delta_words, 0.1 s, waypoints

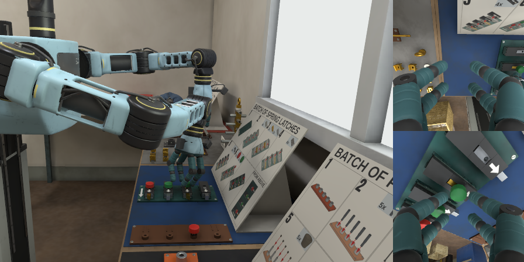R -24 360 866, -16 97 -18, 73 -1 -69, 28, tips 18 -22 131, 19 22 131, -19 22 131, -19 -22 131. L 26 229 1093, 0 100 -1, 10 -1 -99, 30, tips 19 23 131, 19 -23 131, -19 -23 131, -19 23 131. Base. Camera 419, 1 24 97, 100 -4 0

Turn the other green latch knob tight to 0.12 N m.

R right 10 near 5 ccw 37 open 1i500500500m500499500r500500500 L right 0 tipaway 0 open 1t500501500i500500500m500500500r500501500 B501499499
